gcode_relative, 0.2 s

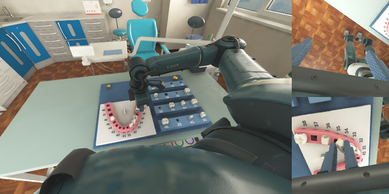R 368 -169 131, 0 -1 -100, -97 24 0, 15. L 361 321 471, 0 0 -100, 0 -100 0, 110. Base. Head -30 48. Camera 97 -40 537, 58 -33 -74, -50 -87 0

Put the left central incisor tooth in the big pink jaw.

T1 G91 G1 X-8.9 Y46.4 Z-0.9 A0.3 B-0.2 C0.8 S8.2
